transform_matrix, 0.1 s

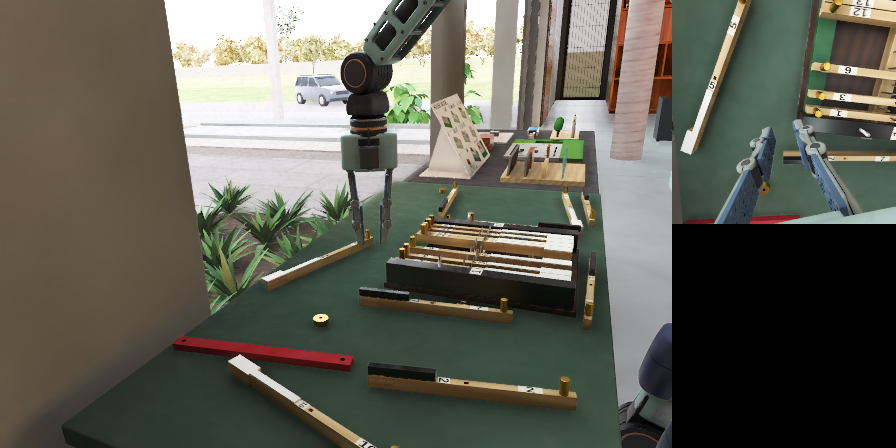R 569 71 94, 0 0 -100, -93 -37 0, 29. Base. Camera 243 867 405, 42 -85 -32, -90 -43 -5
matrix: 0.373 -0.928 -0.003 0.569 -0.928 -0.373 -0.001 0.071 0.000 0.003 -1.000 0.094; gripper: 0.029
base: 0.000 0.000 0.000

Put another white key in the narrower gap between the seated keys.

matrix: 0.068 -0.998 0.006 0.630 -0.998 -0.068 0.001 0.065 0.000 -0.006 -1.000 0.077
